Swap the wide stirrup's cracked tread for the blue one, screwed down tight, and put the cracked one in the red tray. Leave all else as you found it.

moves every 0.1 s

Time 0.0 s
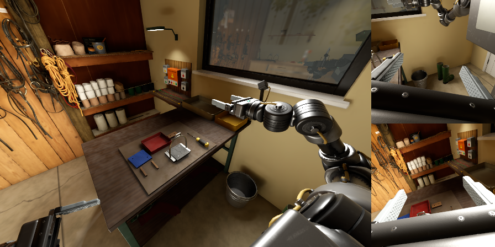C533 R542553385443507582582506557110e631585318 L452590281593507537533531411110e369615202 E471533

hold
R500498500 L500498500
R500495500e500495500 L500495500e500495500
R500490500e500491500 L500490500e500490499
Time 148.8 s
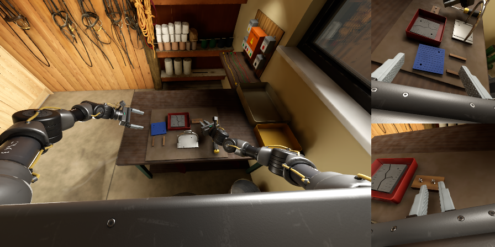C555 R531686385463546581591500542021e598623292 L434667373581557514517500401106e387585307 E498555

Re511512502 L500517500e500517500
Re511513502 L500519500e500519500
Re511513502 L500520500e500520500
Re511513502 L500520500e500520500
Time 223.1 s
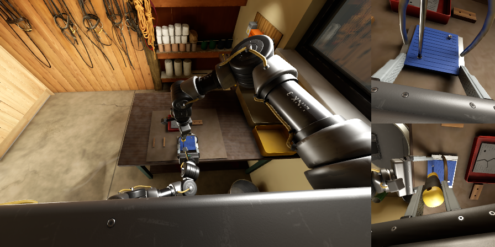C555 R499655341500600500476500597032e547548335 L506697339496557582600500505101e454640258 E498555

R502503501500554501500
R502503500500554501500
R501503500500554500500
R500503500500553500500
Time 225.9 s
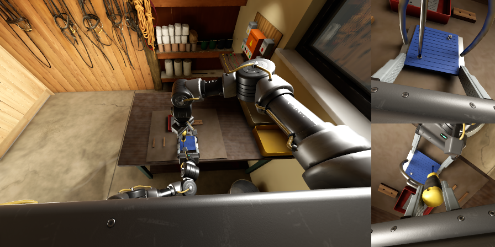C555 R499655340500600500432500426032e554562336 L506697339496557582600499505101e454640258 E498555

R500503500500525500500
R500503500500529500500e501506499
R501503501500528501500e500498501
R501503501500518500500
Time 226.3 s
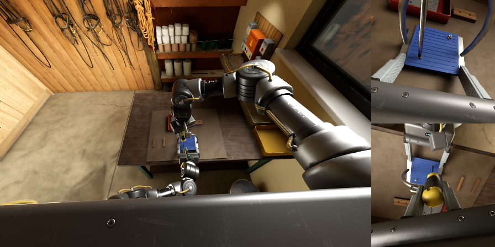C555 R499655340500600500410500456032e554563336 L505697339496557582600499505101e453640258 E498555

R500503500500508500500
hold
hold
R501502500500500500500
R501500500500498500500
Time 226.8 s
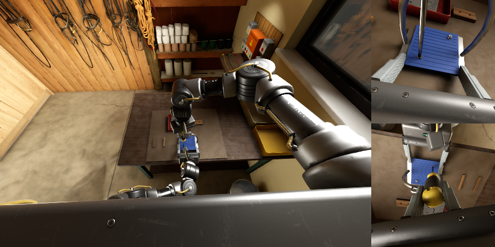C555 R499655340500600500409500458032e554562336 L506697339496557582600499505101e453640258 E498555

R501496500500495500500
R500490500500493500500
R499482499499487500500
R498476498499479500500e498476502
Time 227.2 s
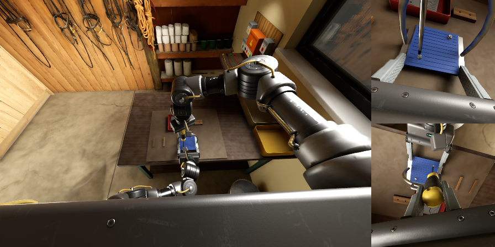C555 R499651340500600499415500447032e554559336 L506697339496558582600499506101e454640258 E498555

R497471497498468501500e496462502
R496467497497458502500e496457500
R496465496497450502500e498460499
R496464496497446503500e498463497
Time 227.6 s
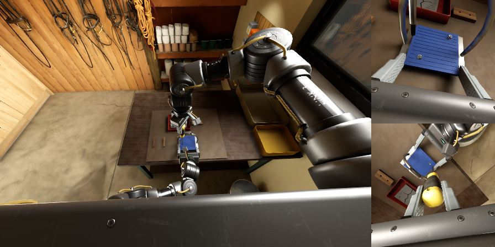C555 R497637338499600495460495408032e553543336 L506697339496557582600499505101e454640258 E498555

R498464499498445503500e497462495
R502465502499444503500e499464494
R508467507499444503500e504468494
R513467512499444503500
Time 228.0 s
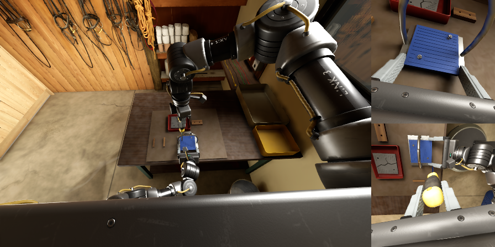C555 R498622340500600492541493409032e553527334 L506697339496558582600499505101e454640258 E498555

R517468516499444502500
R519469519500444502500
R517474519500444502500
R514480519500444503500e499473489
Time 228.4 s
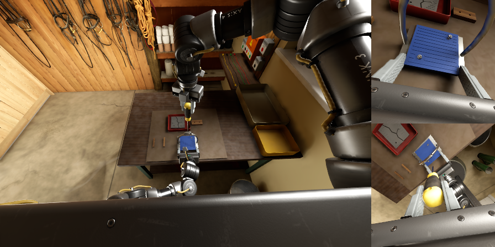C555 R506609347503600492595495470032e556514330 L506697339496557582600499505101e453640258 E498555

R508493519500444503500
R502505519501444504500
R496517519502444504500
R493524519502444504500e490519507
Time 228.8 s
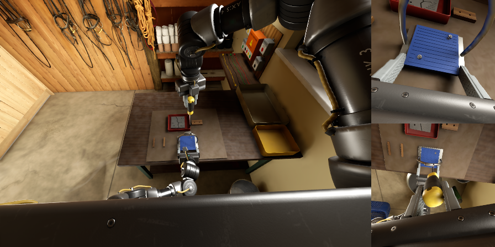C555 R507611355503600496586500550032e552510328 L506697339496557582600499505101e454640258 E498555

R493529516502444503500e494529511
R495531513502444503500e498528510
R499533507502443502500e501529510
R504534501502444501500e506530510
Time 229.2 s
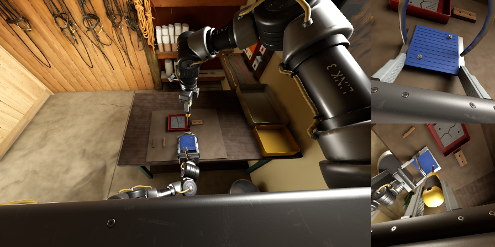C555 R505624361501600500520500598032e551522332 L506697339496557582600499505101e454640257 E498555

R508537496501444501500e509530509
R511539494500444500500e511531508
R512539493500447500500e511532507
R511537492500452500500e508528505
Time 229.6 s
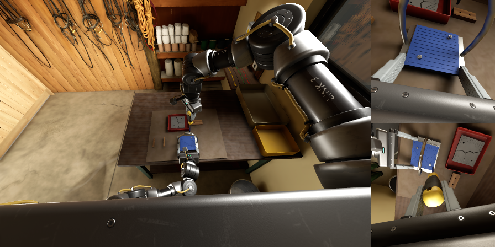C555 R509641359500600500441500581032e555536336 L506697339496557582600499505101e453640258 E498555

R508529494500463500500
R505522496500474500500
R502513497500486500500
R501506498
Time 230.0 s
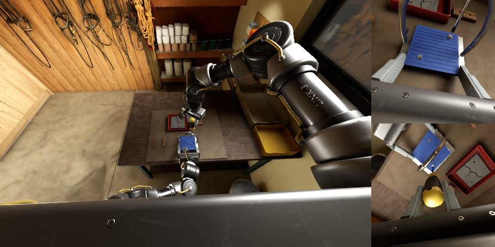C555 R512651357500600500414500551032e555542336 L506697339496557582600499505101e454640258 E498555

R500502499500499500500
hold
hold
R500502500
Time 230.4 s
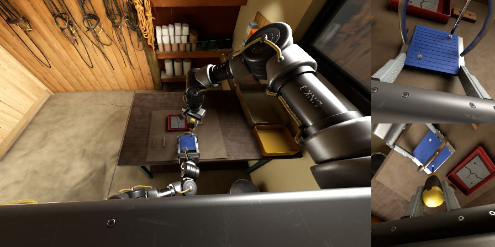C555 R512652357500600500413500550032e555542336 L506697339496557582600499505101e454640258 E498555

R500504501
R500506500
R500506500500504500500
R500504500500525500500
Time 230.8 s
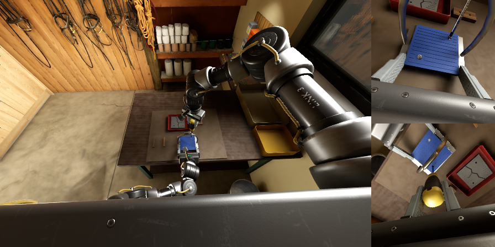C555 R512654358500600500417500556032e555544337 L506697339496557582600499505101e454640258 E498555

R500502501500547500500
R501502501500557500500
R502502501500559501500
R502502500500560500500
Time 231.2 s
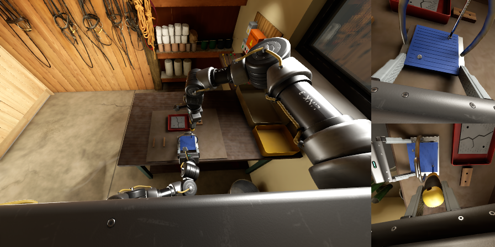C555 R512654358500600500485500599032e559550337 L506697339496557582600499505101e454640258 E498555

R502502500500561500500
R502502500500561500500
R502502500500560500500
R501502500500560500500
